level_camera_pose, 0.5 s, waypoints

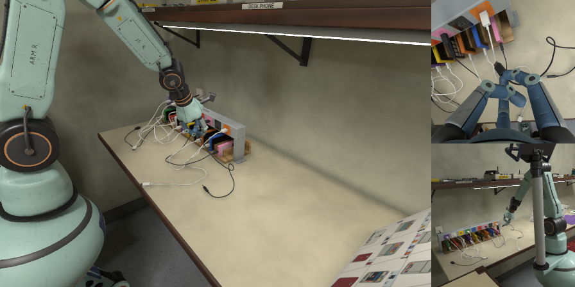R -54 373 808, 29 89 35, -14 41 -90, 13, tips 0 29 103, 6 5 144, -5 5 145. Base. Camera 536, 0 46 89, 100 -1 0
R486593452529589535486541410013t500500500i500500500m500500500 B500500500

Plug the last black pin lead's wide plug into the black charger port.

R486596469552574543454567441014t500501500i487499493m511499494 B500499500
